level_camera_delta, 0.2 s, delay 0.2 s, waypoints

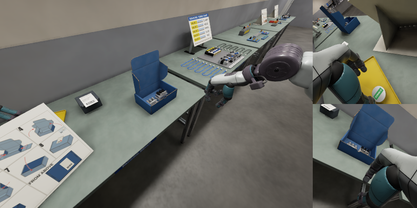R 267 373 401, 0 100 -1, -61 1 80, 16, tips 21 33 153, 23 83 155, 9 55 93. L -707 458 323, 0 100 1, -93 1 -36, 70, tips 22 -13 153, 30 -103 155, 5 -103 154. Base. Camera 584, 0 70 72, 100 0 0

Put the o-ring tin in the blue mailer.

R501501500500500500499t500500500i500500500m500500500 L496569499500500500500t500500500i500500500m500500500 B500500500
